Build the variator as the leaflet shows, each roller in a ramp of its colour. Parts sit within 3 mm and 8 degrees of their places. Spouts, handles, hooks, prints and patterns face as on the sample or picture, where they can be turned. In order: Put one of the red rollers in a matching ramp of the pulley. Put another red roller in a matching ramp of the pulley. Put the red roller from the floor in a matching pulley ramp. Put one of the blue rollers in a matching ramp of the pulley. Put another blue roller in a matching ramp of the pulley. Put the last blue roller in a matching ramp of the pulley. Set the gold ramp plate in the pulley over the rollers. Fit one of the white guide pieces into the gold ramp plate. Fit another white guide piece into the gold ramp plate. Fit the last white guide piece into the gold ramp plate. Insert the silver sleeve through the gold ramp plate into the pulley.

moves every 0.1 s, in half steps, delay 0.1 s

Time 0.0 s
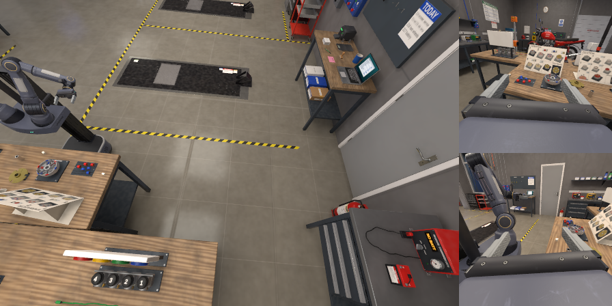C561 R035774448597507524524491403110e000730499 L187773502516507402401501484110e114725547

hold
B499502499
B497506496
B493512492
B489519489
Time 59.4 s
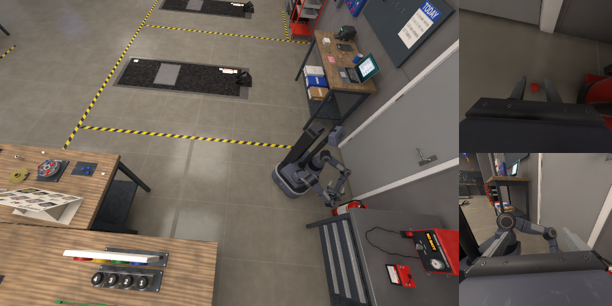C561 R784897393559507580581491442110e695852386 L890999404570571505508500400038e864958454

L499544502
L497538501500502500500
hold
hold
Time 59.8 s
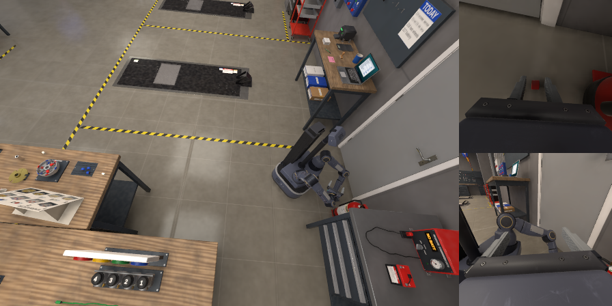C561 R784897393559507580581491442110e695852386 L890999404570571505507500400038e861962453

hold
L500500500
L500506500
L500510500
L499510502
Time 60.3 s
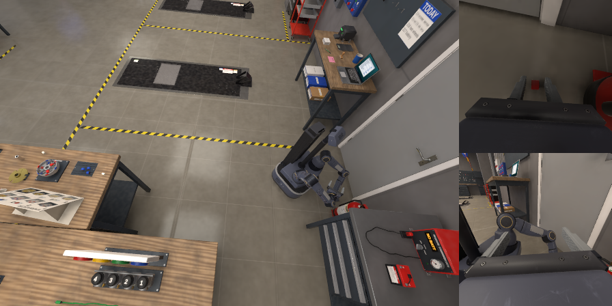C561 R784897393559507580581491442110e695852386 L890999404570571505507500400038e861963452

L500510500
L500510500
L498510499
L500510500
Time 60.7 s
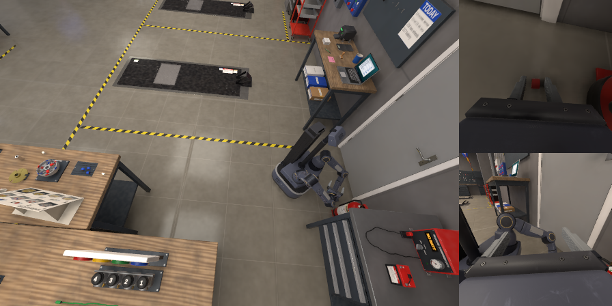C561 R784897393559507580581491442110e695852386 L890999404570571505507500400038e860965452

L500510500
L500510500
L500508500
L500508500
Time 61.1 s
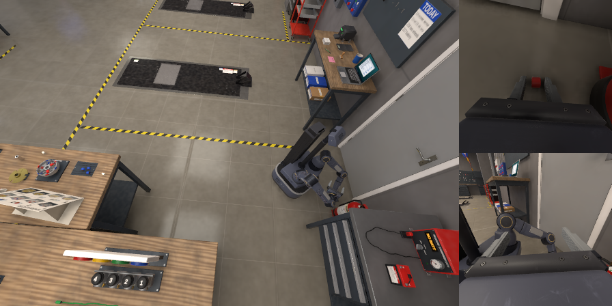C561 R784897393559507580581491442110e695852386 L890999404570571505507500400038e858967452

L498510499
L498512499
L500498500
hold
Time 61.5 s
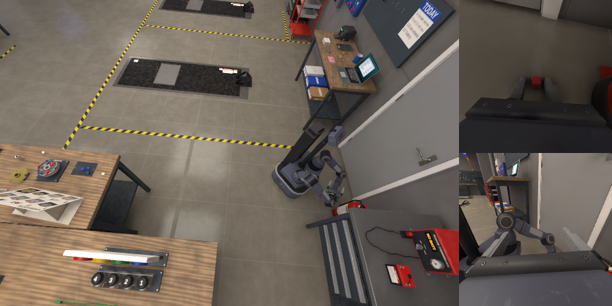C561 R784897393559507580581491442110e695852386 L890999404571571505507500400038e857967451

hold
hold
hold
hold
L503488499500494500500
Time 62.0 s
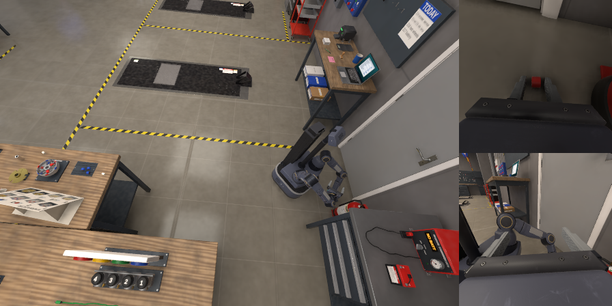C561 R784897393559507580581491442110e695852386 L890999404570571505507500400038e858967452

L504480500500488500500
L503484499
hold
hold
